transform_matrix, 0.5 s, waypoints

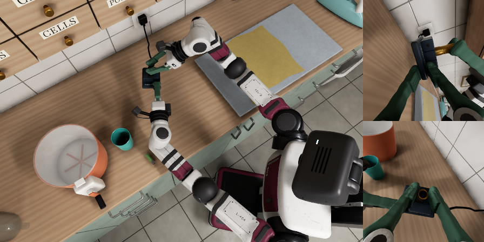R 605 -316 208, 78 24 -58, 25 -97 -7, 17. L 579 -276 138, 30 -95 -12, -3 -13 99, 11. Camera 391 148 960, 8 -35 -93, -98 -20 -1
right matrix: 0.575 0.254 0.778 0.605 0.097 -0.965 0.244 -0.316 0.812 -0.065 -0.579 0.208; gripper: 0.017
left matrix: 0.954 -0.030 0.297 0.579 0.291 -0.130 -0.948 -0.276 0.067 0.991 -0.116 0.138; gripper: 0.011

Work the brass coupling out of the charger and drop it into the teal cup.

right matrix: 0.585 0.253 0.770 0.604 0.119 -0.967 0.227 -0.312 0.802 -0.041 -0.596 0.212; gripper: 0.001
left matrix: 0.954 -0.020 0.299 0.580 0.293 -0.136 -0.946 -0.270 0.059 0.990 -0.124 0.135; gripper: 0.000
